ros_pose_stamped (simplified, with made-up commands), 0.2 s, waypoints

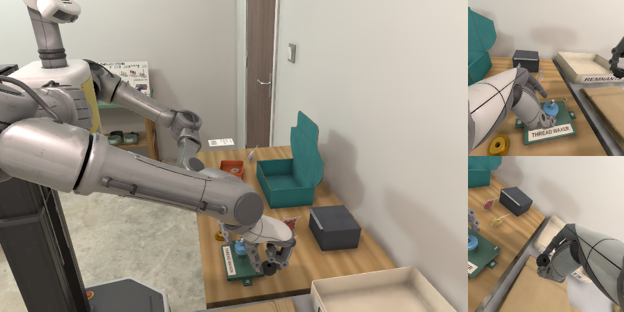R 474 -536 152, 0 1 -100, 100 -9 0, 14, tips 15 30 134, 17 72 135, 7 49 68, -11 46 60. L 475 -345 74, -2 -66 -75, -100 5 -1, 30, tips 13 -18 134, 16 -82 136, 7 -47 80, -11 -44 71. Base. Camera 260 -990 636, 27 87 -42, 95 -30 -1
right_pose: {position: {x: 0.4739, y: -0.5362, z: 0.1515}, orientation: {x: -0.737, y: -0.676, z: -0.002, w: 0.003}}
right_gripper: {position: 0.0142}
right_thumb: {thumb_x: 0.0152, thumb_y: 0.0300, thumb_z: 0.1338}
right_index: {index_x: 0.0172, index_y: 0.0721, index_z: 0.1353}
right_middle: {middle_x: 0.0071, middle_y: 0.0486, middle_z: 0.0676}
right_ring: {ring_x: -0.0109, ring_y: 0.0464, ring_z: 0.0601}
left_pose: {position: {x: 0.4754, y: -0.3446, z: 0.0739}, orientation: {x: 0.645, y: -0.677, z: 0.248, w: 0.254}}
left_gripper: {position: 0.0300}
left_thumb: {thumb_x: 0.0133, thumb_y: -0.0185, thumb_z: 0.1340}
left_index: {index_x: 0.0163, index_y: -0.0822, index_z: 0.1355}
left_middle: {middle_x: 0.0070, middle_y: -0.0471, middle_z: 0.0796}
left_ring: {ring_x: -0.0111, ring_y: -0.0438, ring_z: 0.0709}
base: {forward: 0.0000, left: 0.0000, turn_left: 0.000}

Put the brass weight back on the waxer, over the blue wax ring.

right_pose: {position: {x: 0.4743, y: -0.5351, z: 0.1517}, orientation: {x: -0.734, y: -0.679, z: 0.000, w: 0.001}}
right_gripper: {position: 0.0000}
right_thumb: {thumb_x: 0.0141, thumb_y: 0.0437, thumb_z: 0.1299}
right_index: {index_x: 0.0180, index_y: 0.0586, index_z: 0.1314}
right_middle: {middle_x: 0.0071, middle_y: 0.0479, middle_z: 0.0682}
right_ring: {ring_x: -0.0109, ring_y: 0.0449, ring_z: 0.0611}
left_pose: {position: {x: 0.4616, y: -0.2879, z: 0.0939}, orientation: {x: 0.690, y: -0.633, z: 0.261, w: 0.234}}
left_gripper: {position: 0.0257}
left_thumb: {thumb_x: 0.0133, thumb_y: -0.0204, thumb_z: 0.1340}
left_index: {index_x: 0.0163, index_y: -0.0802, index_z: 0.1355}
left_middle: {middle_x: 0.0071, middle_y: -0.0472, middle_z: 0.0801}
left_ring: {ring_x: -0.0111, ring_y: -0.0438, ring_z: 0.0714}
base: {forward: 0.0001, left: -0.0001, turn_left: 0.000}
